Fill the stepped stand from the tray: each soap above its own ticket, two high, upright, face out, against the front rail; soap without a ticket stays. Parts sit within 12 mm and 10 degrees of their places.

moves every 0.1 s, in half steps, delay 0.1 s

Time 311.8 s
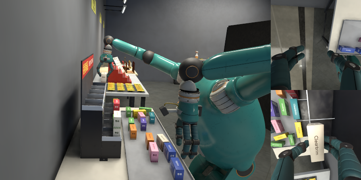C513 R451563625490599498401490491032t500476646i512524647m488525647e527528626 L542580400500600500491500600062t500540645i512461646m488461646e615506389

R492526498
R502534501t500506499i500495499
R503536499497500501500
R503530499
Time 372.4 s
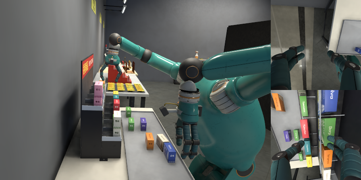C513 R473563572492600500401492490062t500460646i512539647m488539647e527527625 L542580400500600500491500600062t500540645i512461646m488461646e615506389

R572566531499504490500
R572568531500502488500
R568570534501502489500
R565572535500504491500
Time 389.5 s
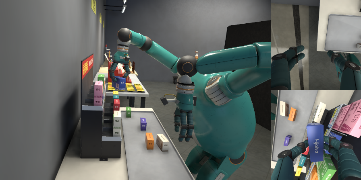C513 R477552537491599496408490463032t500475645i512523646m488523646e518505603 L546580427500600500491500600062t500540645i512461646m488461646e619506417

R399496505500552500500e492514433
R417504497500536500500e490524432
R438510495501518503500e491522442
R466508495
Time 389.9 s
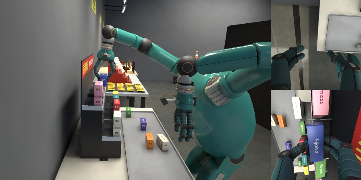C513 R459552537491600499401491490032t500475645i512523646m488523646e516509590 L546580427500600500491500600062t500540645i512461646m488461646e619506417

hold
hold
hold
R499508497501500498500
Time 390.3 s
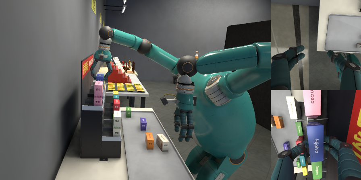C513 R458552537489599499401489490032t500475645i512523646m488523646e516510588 L546580427500600500491500600062t500540645i512461646m488461646e619506417

R498516495t500507498i500494499m500495499
R500520496t500506498i500495499
R503518499m500496499
R503512502t500505499
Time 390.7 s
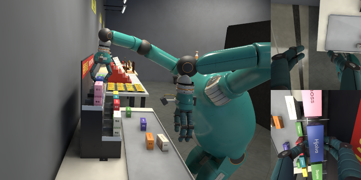C513 R458556536490600499401490490032t500474645i512524647m488524646e515511588 L546580427500600500491500600062t500540645i512461646m488461646e619506417

R502508501i500496499
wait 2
Rm500497499
hold
Rt500504499i500497500
Rt500501500i500499500m500499500
Rt500499500i500501500m500501500
R500498500t500498500i500502500m500502500
R500494500t500497500i500504500m500504500
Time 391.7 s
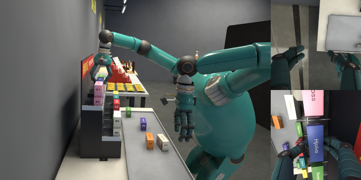C513 R458557537490600499401490490034t500473646i512524647m488525647e515512589 L546580427500600500491500600062t500540645i512461646m488461646e619506417

R501478498t500496500i500505500m500505500
R503460499t500489500i500512500m500512500
R505440498500498500500t500489500i500512500m500512500
R510434499501496498500
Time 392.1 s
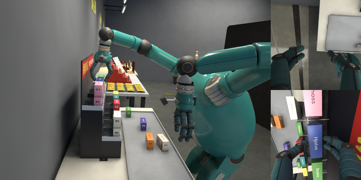C513 R458551537490600499401490490049t500466646i512532647m488532647e517509586 L546580427500600500491500600062t500540645i512461646m488461646e619506417

R534454496501482498500
R559486497501462498500e508470551
R579516499501444498500
R589538497500432496500
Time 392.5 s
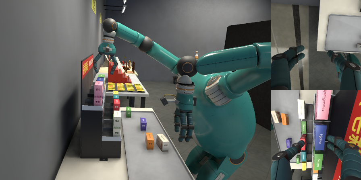C513 R468543536492600498405491470061t500460646i512539647m488539646e519504594 L546580427500600500491500600062t500540645i512461646m488461646e619506417

R588554495501426494500
R582560493503424495500e492518546
R576564495503422495500e490522534
R574562496503420495500e489524524
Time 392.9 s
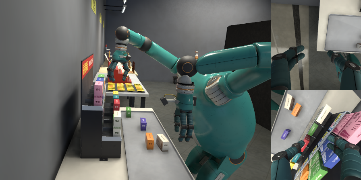C513 R486555534496600497435495424062t500460646i512539647m488539646e517507605 L546580427500600500491500600062t500540645i512461646m488461646e619506417

R569564495504418497500
R567566494504418497500
R565568495504418497500
R562566496504420497500e486532497
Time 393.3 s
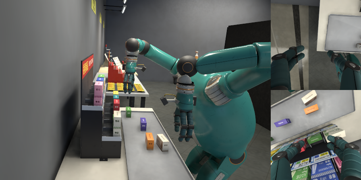C513 R502570533500600498492498400062t500460646i512539647m488539646e514515607 L546580427500600500491500600062t500540645i512461646m488461646e619506417

R562568496504418500500e488528493
R562568496503418502500e487530486
R562570496504418500500e485534482
R562568496503420502500
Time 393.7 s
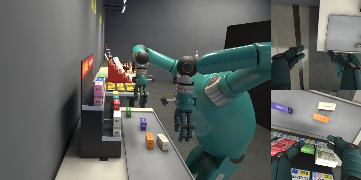C513 R515585532499600502552502414062t500460646i512539647m488539646e511521605 L546580427500600500491500600062t500540645i512461646m488461646e619507417

R565572495503420502500
R563570494501420503500
R566574493501422503500
R568574493501424503500e494536458
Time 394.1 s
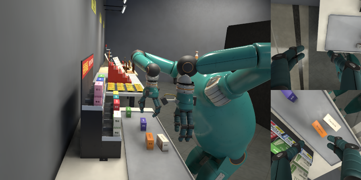C513 R529601531496600502591505460062t500460646i512539647m488539646e508531598 L546580427500600500491500600062t500540645i512461646m488461646e619507417

R569574491500428504500
R569570491500434504500
R560558490499448502500
R544540491499462502500
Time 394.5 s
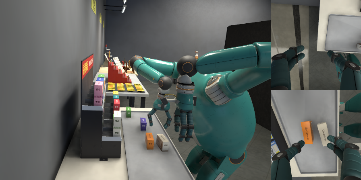C513 R544616529492600500599508511062t500460646i512539647m488539646e508539587 L546580427500600500491500600062t500540645i512461646m488461646e619506416

R524522495500480500500
R508506498
hold
hold
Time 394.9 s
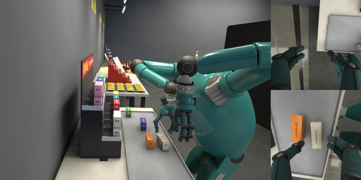C513 R548620527492600499597508524062t500460646i512539647m488539646e508541584 L546580427500600500491500600062t500540645i512461646m488461646e619506417

R496516503t500504500i500496500m500496500
R495532504499500502500t500505500i500495500m500495500
R496544503497500501500
R497546501t500505500i500495500m500495500
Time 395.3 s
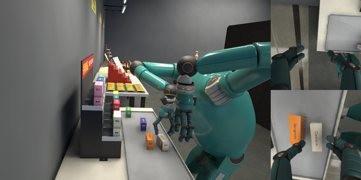C513 R548626528491600498597509523054t500464646i512535647m488535647e508545584 L546580427500600500491500600062t500540645i512461646m488461646e619506417

R500540500t500505500i500494500m500495500
R500530500t500505500i500494500m500495500
R500520500t500506500i500494500m500495500
R500512500t500506500i500494500m500495500
